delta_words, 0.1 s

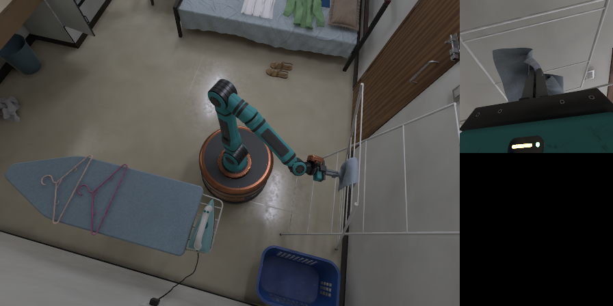R 605 1267 438, 98 18 -11, 11 0 99, 2. Camera 2223, 2 92 40, 100 -2 0

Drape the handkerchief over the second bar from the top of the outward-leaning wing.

R right 0 tipaway 0 close 2
